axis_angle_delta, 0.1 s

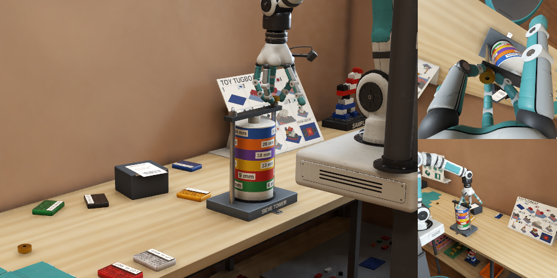R 446 -92 290, 0 0 -100, 49 87 0, 24, tips 0 -18 146, 101 -33 140, 13 15 146, -11 19 147, -99 -32 141. Base. Camera -659 1411 646, 65 -72 -25, -74 -67 0

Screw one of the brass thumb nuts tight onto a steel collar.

position: 0.0 0.0 0.1; rotation: 0.00 0.00 -1.00 25.5; gripper: 1.0; thumb: 0.0 2.5 -1.7; index: -0.1 0.0 0.1; middle: -1.6 -1.7 -1.3; ring: 1.3 -2.3 -1.5; little: 0.3 0.1 0.2
base: 0.0 0.0 0.0
